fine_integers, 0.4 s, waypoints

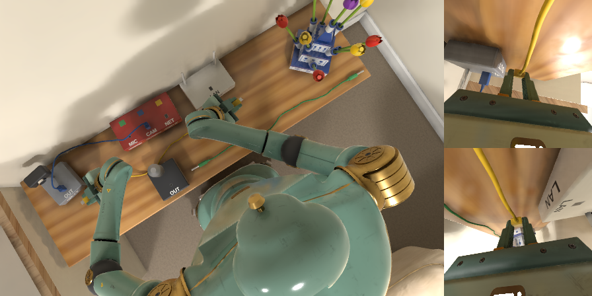R 391 -153 51, 10 -69 -71, 99 13 1, 19. L 389 424 51, 1 74 -67, -100 -1 -3, 19. Base. Camera 205 26 1227, 7 -5 -100, -54 -84 0
39129,-15345,5128,16358,18543,-6583,1893,38896,42411,5126,-17425,16961,7428,1883,0,0,0

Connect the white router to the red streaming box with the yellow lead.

40565,-14459,7180,19126,21219,-3029,0,41802,36225,7664,-19643,19598,2822,0,12,0,-1
